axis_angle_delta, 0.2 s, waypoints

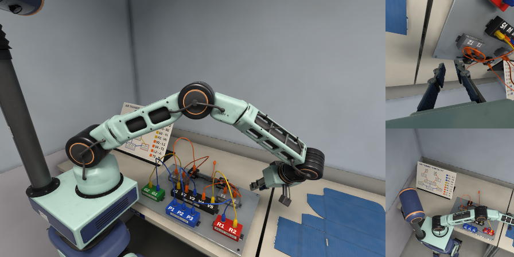R 386 -467 119, 42 45 -79, -62 77 10, 28. Base. Camera -262 -520 617, 80 45 -39, 49 -87 2

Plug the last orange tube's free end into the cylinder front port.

position: 2.4 -0.6 0.5; rotation: -0.29 0.42 -0.86 17.5
base: 0.0 0.0 0.0
